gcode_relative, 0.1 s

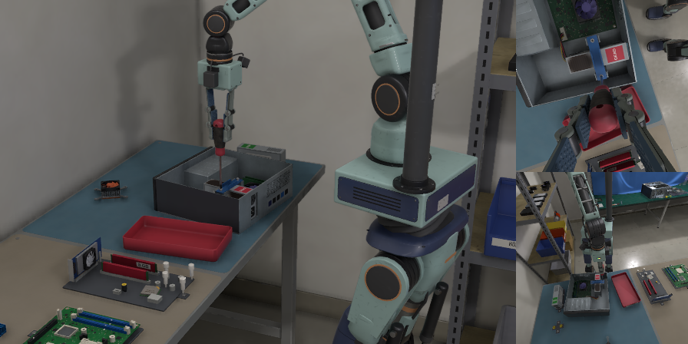R 476 109 257, 0 1 -100, -99 -14 0, 29. Base. Camera -775 1574 945, 56 -73 -38, -79 -61 0

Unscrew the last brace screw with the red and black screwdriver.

G91 G1 X0.8 Y0.4 Z0.0 A0.2 B0.3 C12.0 S19.4
